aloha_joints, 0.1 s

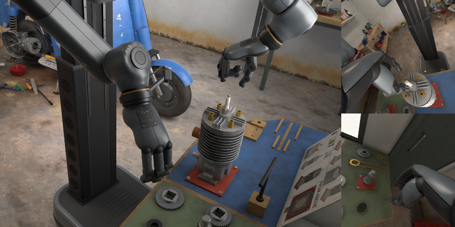R joints 82 83 -122 115 26 -42 110, 557 -339 262, -1 0 -100, 94 -34 -1, 28, tips 17 24 124, 26 69 125, 6 69 125, -15 69 121. L joints 71 27 -60 72 111 -96 -91, 525 -8 341, -3 1 -100, 86 52 -2, 20, tips 17 -21 123, 26 -71 125, 6 -44 75, -13 -41 66. Torso joints 856. Base. Camera 911 -750 755, -52 66 -55, 75 66 9
[1.231, 0.469, -1.053, 1.253, 1.932, -1.678, -1.581, 0.20, 0.017, -0.021, 0.123, 0.026, -0.071, 0.125, 0.006, -0.044, 0.075, -0.013, -0.041, 0.066, 1.424, 1.450, -2.125, 2.001, 0.460, -0.732, 1.913, 0.29, 0.017, 0.024, 0.124, 0.026, 0.069, 0.125, 0.006, 0.069, 0.125, -0.015, 0.069, 0.121, 0.856, 0.000, 0.000, 0.000]

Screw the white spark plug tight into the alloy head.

[1.162, 0.588, -1.017, 1.341, 1.965, -1.591, -1.445, 0.23, 0.017, -0.019, 0.123, 0.026, -0.074, 0.125, 0.006, -0.044, 0.075, -0.013, -0.041, 0.066, 1.425, 1.450, -2.125, 2.003, 0.461, -0.736, 1.913, 0.29, 0.017, 0.024, 0.124, 0.025, 0.069, 0.124, 0.006, 0.069, 0.125, -0.015, 0.069, 0.121, 0.856, 0.000, 0.000, 0.000]
